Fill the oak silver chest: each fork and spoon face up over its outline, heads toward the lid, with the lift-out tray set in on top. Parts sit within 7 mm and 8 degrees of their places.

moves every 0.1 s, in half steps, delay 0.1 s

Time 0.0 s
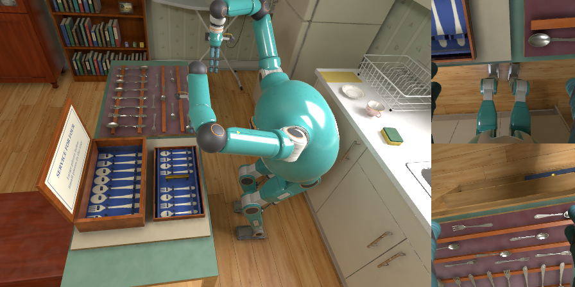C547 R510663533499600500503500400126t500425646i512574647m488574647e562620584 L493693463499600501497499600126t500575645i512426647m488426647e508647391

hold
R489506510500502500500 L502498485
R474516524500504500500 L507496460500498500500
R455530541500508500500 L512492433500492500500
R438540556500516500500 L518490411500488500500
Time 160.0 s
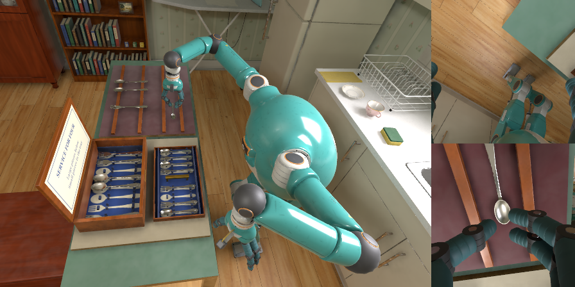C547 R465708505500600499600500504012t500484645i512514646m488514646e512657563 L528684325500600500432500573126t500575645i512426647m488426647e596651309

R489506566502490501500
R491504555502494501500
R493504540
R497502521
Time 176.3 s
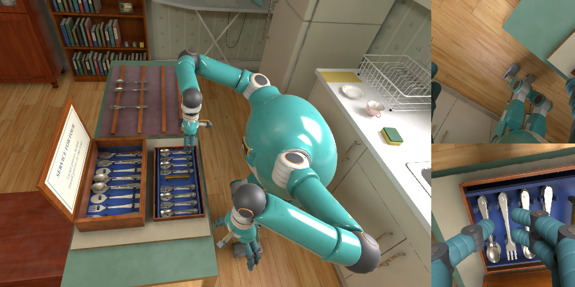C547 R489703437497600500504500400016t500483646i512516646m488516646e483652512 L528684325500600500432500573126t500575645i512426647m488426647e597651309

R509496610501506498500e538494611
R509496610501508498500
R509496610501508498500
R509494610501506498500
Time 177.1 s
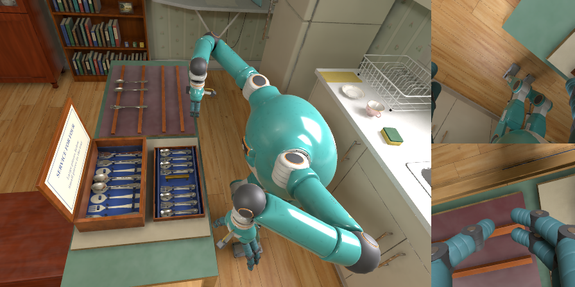C547 R493701486498600500493499400016t500483646i512516646m488516646e509652559 L528684325500600500432500573126t500575645i512426647m488426647e596651309

R509496610501506498500
R509496610501508498500
R507494609500508500500
R507494609500508500500e611494524
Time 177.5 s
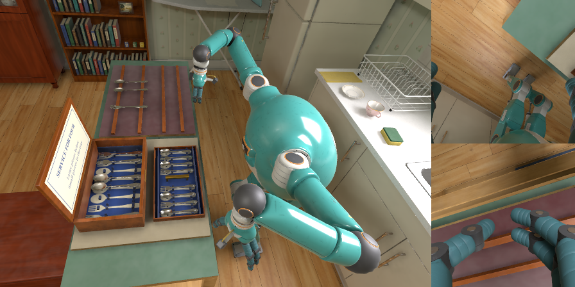C547 R495700511499600500488500401016t500483646i512516646m488516646e536650574 L528684325500600500432500573126t500575645i512426647m488426647e596651309

R509496610503506499500e600500516
R509496610502506501500e592500506
R508496612502508501500e582498500
R506494611500506500500e567500498
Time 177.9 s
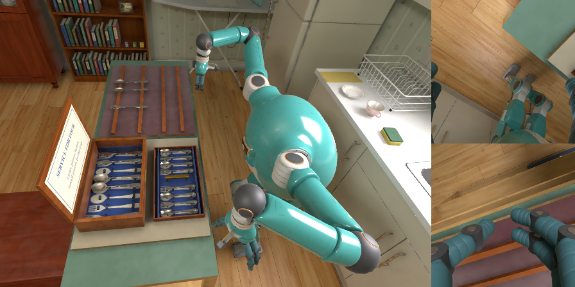C547 R497699535499600500483499402016t500483646i512516646m488516646e559650577 L528684325500600500432500573126t500575645i512426647m488426647e596651309

R507496609501504498500e551502496
R508496607503504499500e540502496
R507496590
R504496568
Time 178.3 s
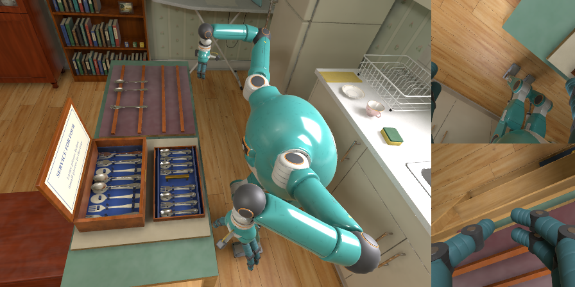C547 R499698560500600500479500402016t500483646i512516646m488516646e571650577 L528684325500600500432500573126t500575645i512426647m488426647e596651309

R502498536
hold
hold
hold
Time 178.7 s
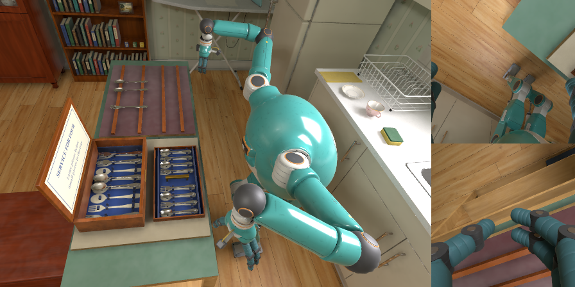C547 R500697569500600500478500402016t500483646i512516646m488516646e574650576 L528684325500600500432500573126t500575645i512426647m488426647e597651309

hold
hold
B501499503
B502498513
B504496528
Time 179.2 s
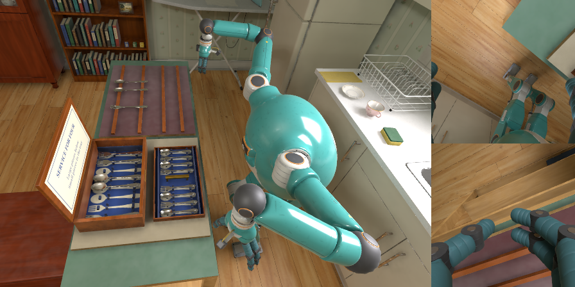C547 R499697568500600500479500402016t500483646i512516646m488516646e573650576 L529684325500600500431500573126t500575645i512426647m488426647e597651309

B507494542
B509493553
B511492561
B512490568
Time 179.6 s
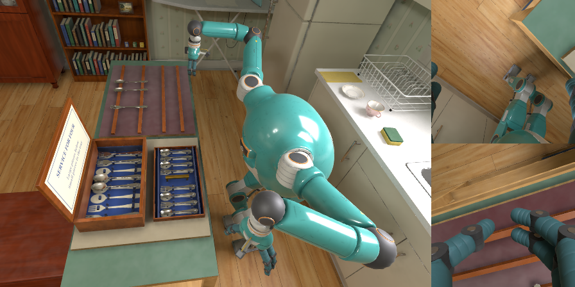C547 R482697559499600500490500400016t500483646i512516646m488516646e555650575 L540684321500600500423500564126t500575645i512426647m488426647e610651313

B512490572
B512490572
B512491569
B511492563
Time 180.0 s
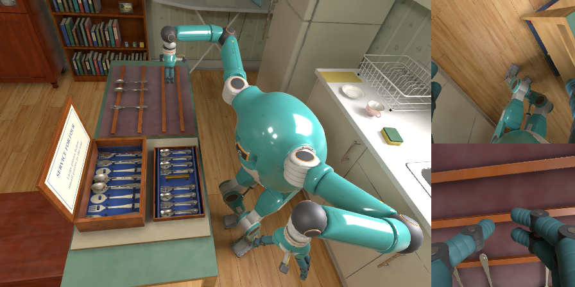C547 R455697536500600500512500401016t500483646i512516646m488516646e522650568 L562684316500600500411500546126t500575645i512426647m488426647e632651323

B509493554
B507494543
R502500501 B505496530
B503498516
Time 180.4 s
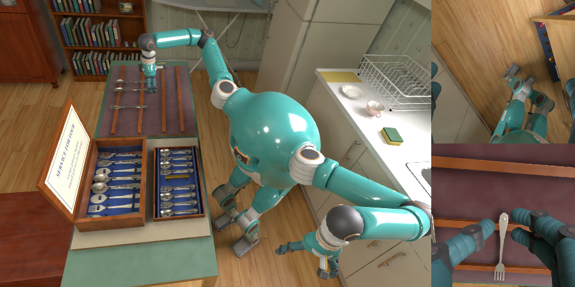C547 R437697514500600500529500404016t500483646i512516646m488516646e498650556 L580684315500600500405500531126t500575645i512426647m488426647e647651334

hold
hold
hold
hold
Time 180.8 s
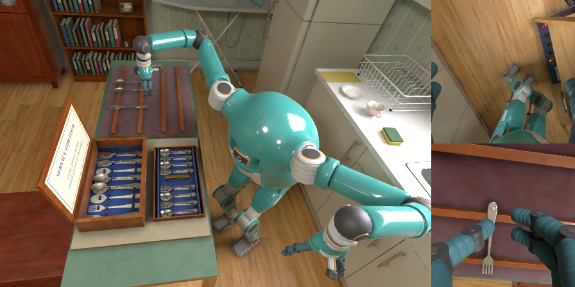C547 R434697510499600500531500405016t500483646i512516646m488516646e494650554 L583684315500600500404500528126t500575645i512426647m488426647e650651336

hold
R483502520t500499500i500501500m500501500
R465504542500502500500
R454512566500504500500m500501500
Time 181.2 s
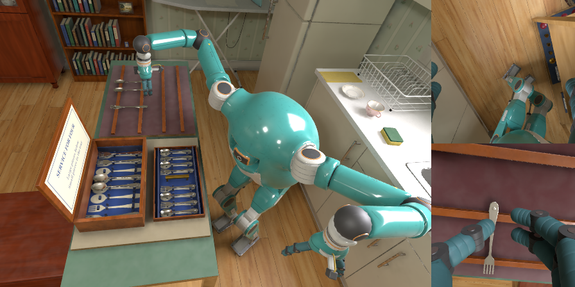C547 R434697510499600500531500405016t500483646i512516646m488516646e494649554 L583684315500600500404500528126t500575645i512426647m488426647e650651336

R448516583500506500500
R449518593500506500500
R451522597500506500500e489508498
R453522598502506501500e483510497
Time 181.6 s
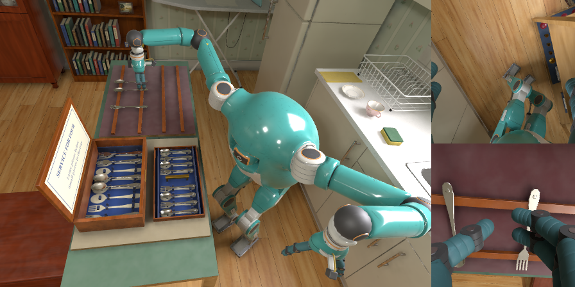C547 R422701529500600500528500404018t500482646i512517646m488517647e493649553 L583684315500600500404500528126t500575645i512426647m488426647e650651336

R456522597502506501500e476508493
R456522597502506501500
R456522593502506501500
R464518576
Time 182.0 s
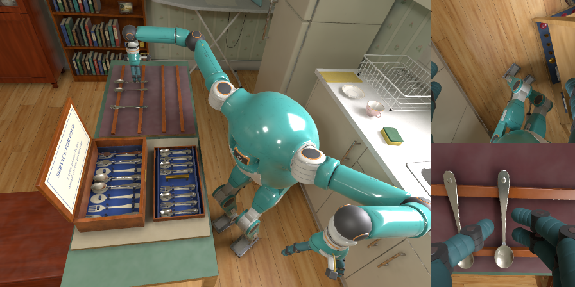C547 R412706550501600500523500403018t500482646i512517646m488517647e487651552 L583684315500600500404500528126t500575645i512426647m488426647e650651336

R472514558502502501500
R484506530
hold
R500500500
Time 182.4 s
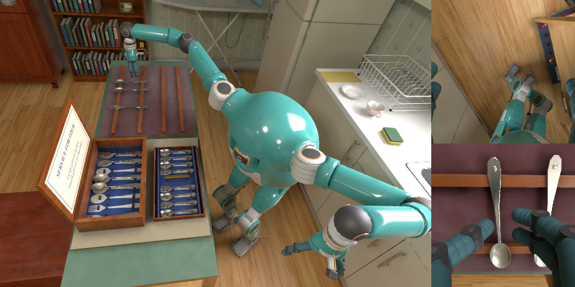C547 R406709563501600500521500402018t500482646i512517646m488517647e479652548 L583684315500600500404500528126t500575645i512426647m488426647e650651336

R500500500
R497504501
R489518503496500500500
R481536505491500499500
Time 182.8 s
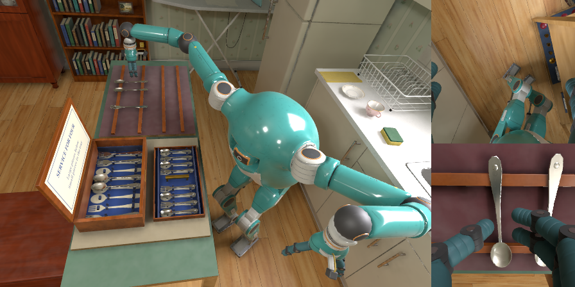C547 R406709563500600500521500402018t500482646i512517646m488517647e479652548 L583684315500600500404500528126t500575645i512426647m488426647e650651336

R478552506491500499500
R485558505492500498500
R493546503
R497528501
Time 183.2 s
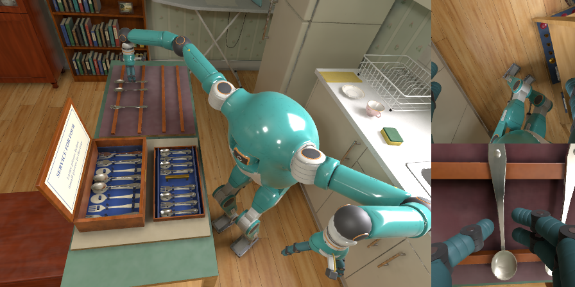C547 R402719564502600494521494402018t500482646i512517646m488517647e472655544 L583684315500600500404500528126t500575645i512426647m488426647e650651336

R502512501
R502504501
hold
hold
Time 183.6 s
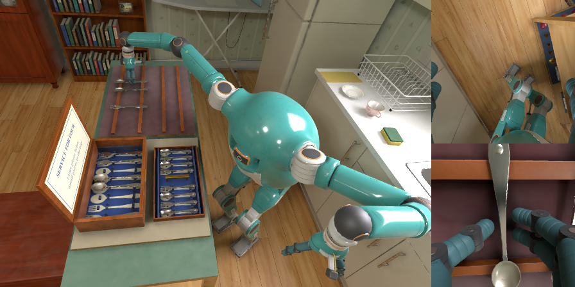C547 R402723564501600494521494402018t500482645i512517646m488517647e471655543 L583684315500600500404500528126t500575645i512426647m488426647e650651336

Rt500504500i500496500m500496500
Rt500505500i500495500m500495500
R501502498t500505500m500495500
Rt500506500i500495500m500495500
Rt500506500i500495500m500495500
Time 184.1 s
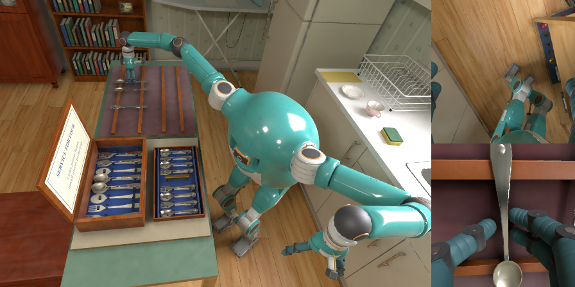C547 R402723565501600494521494402011t500485646i512513647m488513647e471655543 L583684315500600500404500528126t500575645i512426647m488426647e650651336

Rt500506499i500495500m500495500
Rt500507499i500495500m500495500
Rt500503499i500499500m500499500
Rt500509496i500495497m500495497
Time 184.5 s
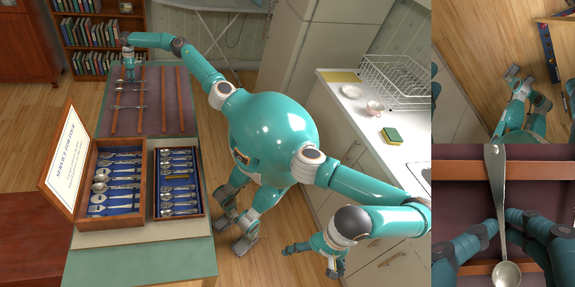C547 R402722565501600494521494402005t500487646i512509647m488509647e471655543 L583684315500600500404500528126t500575645i512426647m488426647e650651336

Rt500515493i500491495m500490495
Rt500518491i500488494m500487494
hold
hold
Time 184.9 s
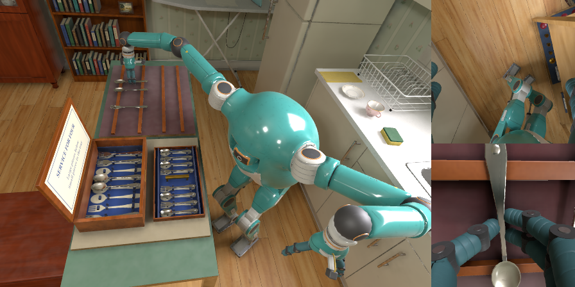C547 R402723565501600494521494402002t500489646i512508646m488508646e471655543 L583684315500600500404500528126t500575645i512426647m488426647e650651336

hold
hold
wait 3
R500482500
R501460498
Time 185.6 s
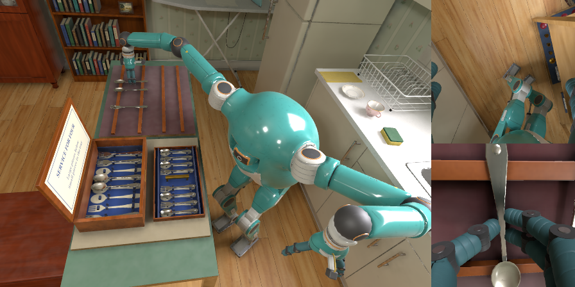C547 R402723564502600494521493402002t500489645i512508646m488508646e471655543 L583684315500600500404500528126t500575645i512426647m488426647e650651336

R501432491
R503412479
R506416455
R509434433
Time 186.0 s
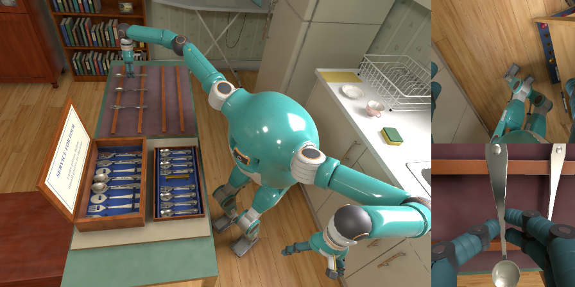C547 R402709562501600493521493402002t500489645i512508646m488508647e473653544 L583684315500600500404500528126t500575645i512426647m488426647e650651336

R513460412500502500500
R514482399e521502515
R515494393500502500500
R515498393
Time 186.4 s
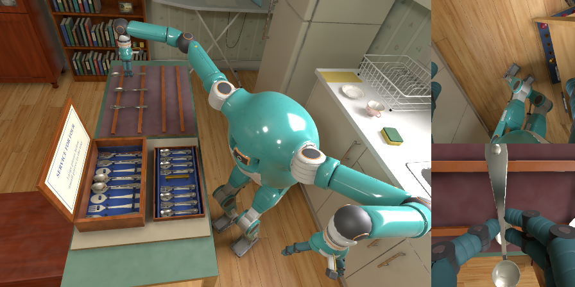C547 R405699544501600494520494402002t500489645i512508646m488508647e478652547 L583684315500600500404500528126t500575645i512426647m488426647e650651336

R514500394501500498500
R514500394501500498500
R515500393500502500500
R515500393500502500500t500515493i500488495m500487494
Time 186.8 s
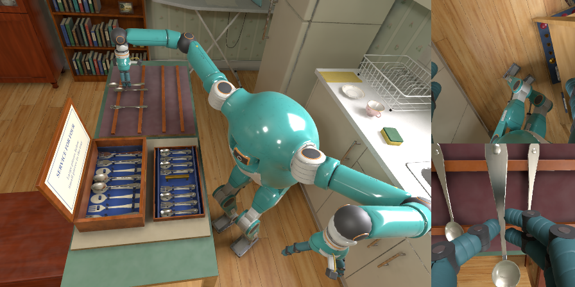C547 R408699520501600496519496402002t500489645i512508646m488508647e478651547 L583684315500600500404500528126t500575645i512426647m488426647e650651336

R514500394500502500500
R514500394
R514500394500502500500
R514500394
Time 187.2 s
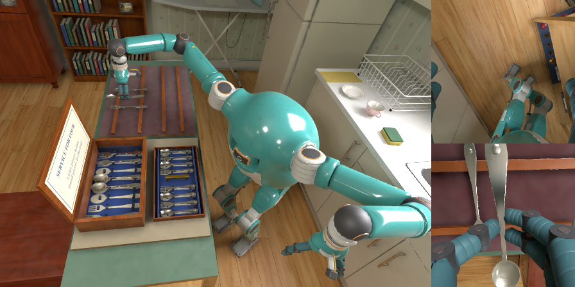C547 R411699497501600496518496402002t500489645i512508646m488508646e472651542 L583684315500600500404500528126t500575645i512426647m488426647e650651336

R514498394
R516498395500500500500
R516498395502502501500
R514500394
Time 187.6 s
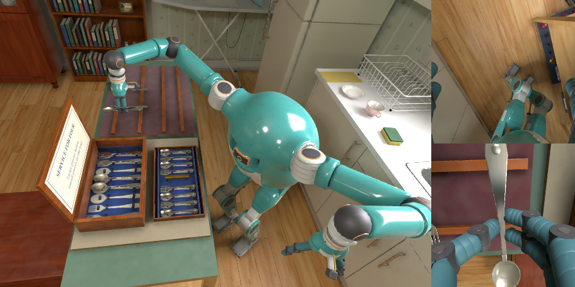C547 R415699473500600497517497402002t500489645i512508646m488508646e462652532 L583684315500600500404500528126t500575645i512426647m488426647e650651336

R514500394e454498428
R514498394501502498500
R514498394
R514500394
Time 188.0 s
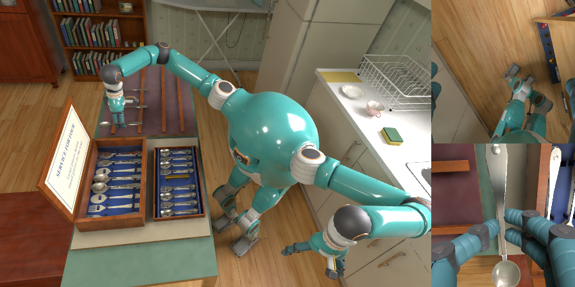C547 R418698450500600498516498401002t500489645i512508646m488508646e451652517 L583684315500600500404500528126t500575645i512426647m488426647e649651336

R514500394
R514500394502502501500
R514502394e483496404
R514504394e490494403
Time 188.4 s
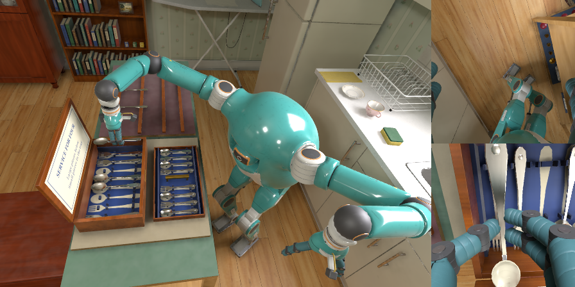C547 R421699426501600499515499401002t500489645i512508646m488508646e444653497 L583684315500600500404500528126t500575645i512426647m488426647e649651336

R514506394
R514508394499502502500
R514508394
R515508397502500501500
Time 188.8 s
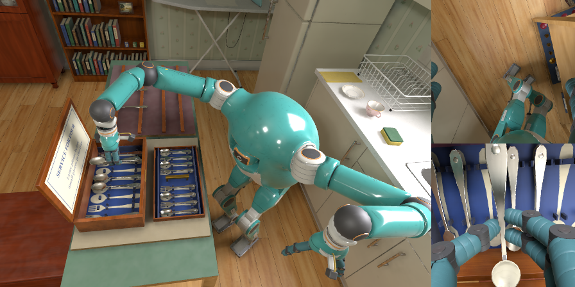C547 R424700403500600500514500401002t500489645i512508646m488508646e443653475 L583684315500600500404500528126t500575645i512426647m488426647e650651336

R511508416
R509506438
R505502468
R501500491
